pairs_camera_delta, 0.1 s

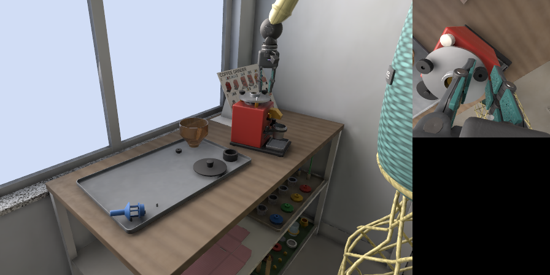R 254 -218 1182, -1 91 42, 99 7 -12, 29. Base. Camera 1327, 1 -91 -42

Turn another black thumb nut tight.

position x=+0 y=+0 z=+0 rotation rx=+0.3 ry=-26.4 rz=-12.1 | base forward=+0 left=+0 turn_left=+0.0
